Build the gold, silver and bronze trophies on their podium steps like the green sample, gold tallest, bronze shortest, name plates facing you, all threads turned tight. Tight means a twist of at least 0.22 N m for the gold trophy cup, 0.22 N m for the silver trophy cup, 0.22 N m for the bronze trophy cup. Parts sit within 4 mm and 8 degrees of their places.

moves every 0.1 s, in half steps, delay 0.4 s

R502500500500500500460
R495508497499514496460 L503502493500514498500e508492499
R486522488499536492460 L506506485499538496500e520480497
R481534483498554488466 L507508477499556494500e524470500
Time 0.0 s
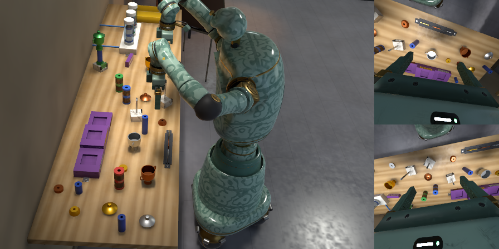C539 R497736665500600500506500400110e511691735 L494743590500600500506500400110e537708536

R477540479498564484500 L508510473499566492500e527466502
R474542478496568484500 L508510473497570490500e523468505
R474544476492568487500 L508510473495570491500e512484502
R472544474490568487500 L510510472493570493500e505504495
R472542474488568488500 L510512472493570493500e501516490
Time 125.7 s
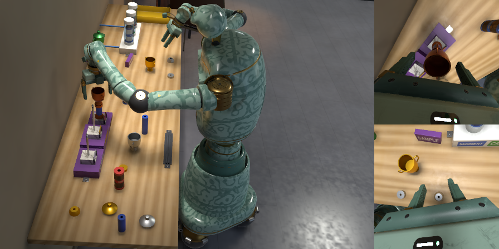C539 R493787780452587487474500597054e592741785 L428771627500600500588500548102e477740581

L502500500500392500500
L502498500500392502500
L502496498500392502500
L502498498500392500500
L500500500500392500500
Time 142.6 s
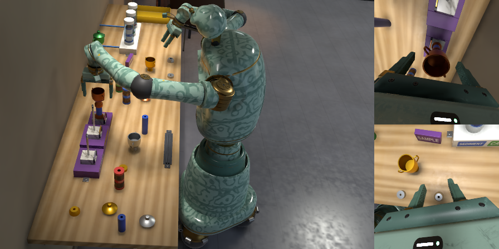C539 R493787780452587487474500597054e592741785 L428771628500600500400500501102e480721578

L500498500500500500460
L500498500500500500490
L502498500500500500490
L502500500500506500490
L502500500500528500500
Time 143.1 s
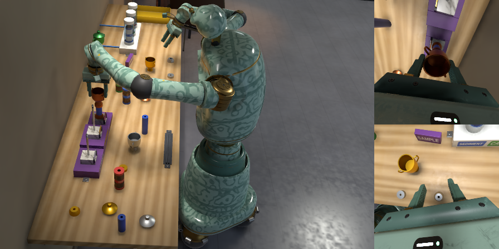C539 R493787780452587487474500597054e592741785 L428771628500600500400500501056e480721578

L500500500500548500500
L500500500500558500500
L502500500500560500500
L502500498500558500500
L500500498500554498500
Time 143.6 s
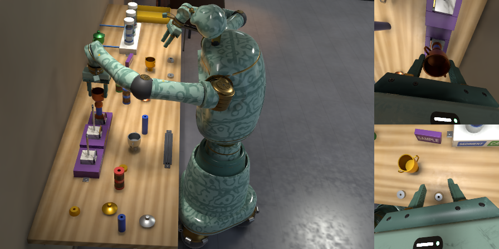C539 R493787780452587487474500597054e592741785 L428771628500600500401500516056e479723578

L500500500500544498500
L502500500500530500500
L502500500500516500500
hold
hold
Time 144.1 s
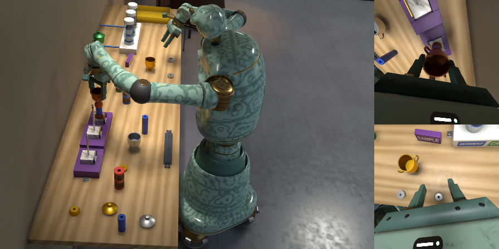C539 R493787780452587487474500597054e592741785 L428771628500600500423500564056e479727578

L502500498500502500518
hold
hold
hold
hold
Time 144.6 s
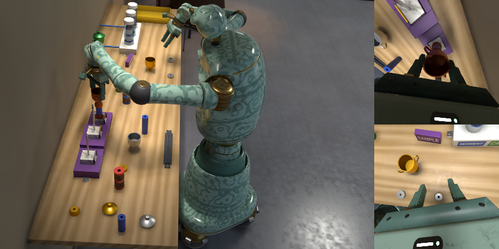C539 R493787780452587487474500597054e592741785 L428771628500600500429500571056e479728577

hold
hold
hold
L503490504
L512462514
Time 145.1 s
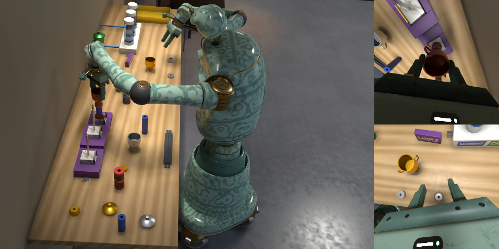C539 R493787780452587487474500597054e592741785 L428772627500600500429500571074e479728577

L526442526498504502500
L543466546493516507500
L556500563488526512500
L561518572488530516500
L563518573488532518500
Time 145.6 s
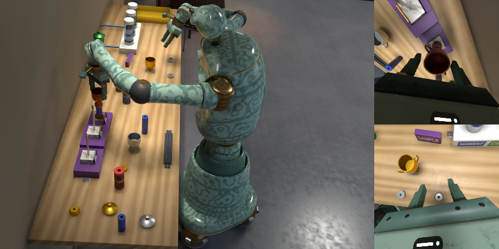C539 R493787780452587487474500597054e592741785 L430766629500600500430500571074e479723578

L563516573490532518500
L562516576490532518500
L562518576492530517500
L561518574493530519500
L561520574495532519500
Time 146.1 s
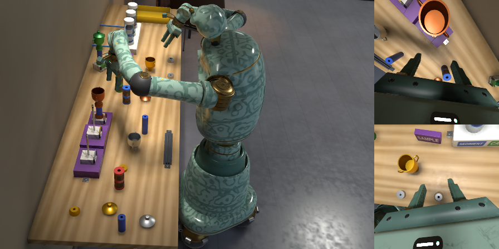C539 R493787780452587487474500597054e592741785 L445767647485598491451500587074e478721586

L562524576497532519500
L559536572497530519500
L552550565499526518500
L542568552500520514500
L532580538499516510500
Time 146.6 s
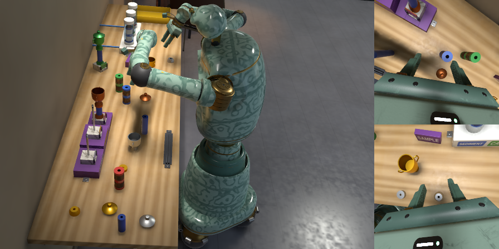C539 R493787780452587487474500597054e592741785 L462773668464593492479500598074e478722603

L520582523501510506500
L512574510502506502500
L505542503
L502512500500500500500
hold
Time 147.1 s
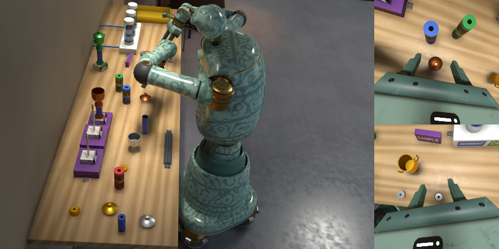C539 R493787780452587487474500597054e592741785 L474791683451587499499501600074e479733617

hold
hold
hold
hold
L500514498500500500468
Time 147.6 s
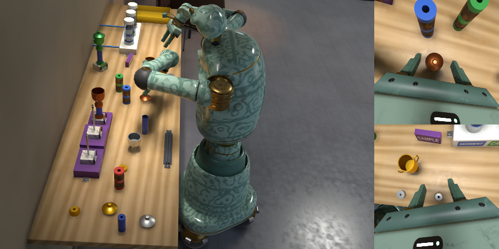C539 R493787780452587487474500597054e592741785 L474799684450587500500501600074e479738617

L498528498
L498532498
L500526500
L502514500
Le500512498
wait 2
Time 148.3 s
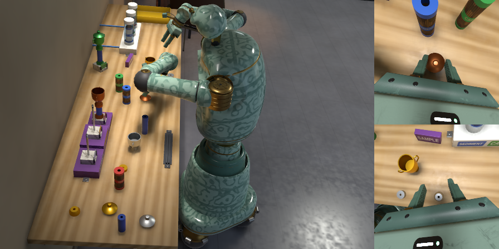C539 R493787780452587487474500597054e592741785 L474804683450587499500501600042e479742617

L500500498500500502500
hold
hold
hold
L502498500500500500460
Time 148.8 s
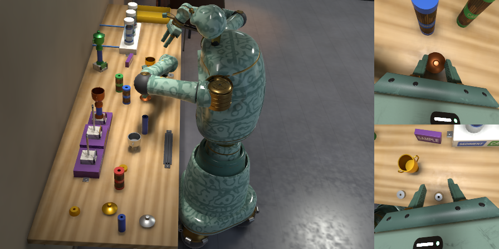C539 R493787780452587487474500597054e592742785 L474805683450587500500500600042e479744617

L502498500500500500460
L500498500500500500469
hold
L500480498
L497444496
L492418489
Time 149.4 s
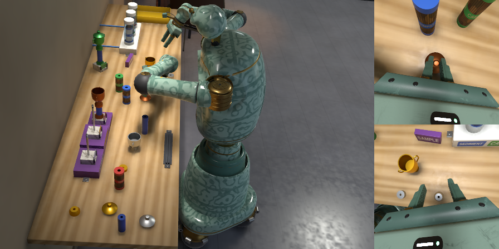C539 R493787780452587487474500597054e592742785 L474806683450587500500500600014e479743617

L485408478
L472410464
L462416451
L455428440
L452442432e497484424
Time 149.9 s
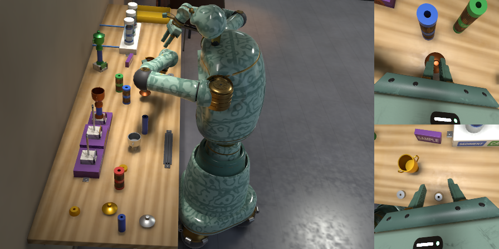C539 R494787780452587487474500597054e592742785 L473792682450586500500500600014e478732613

L447448429
L445452427
L444454425
L444456425
L444454425
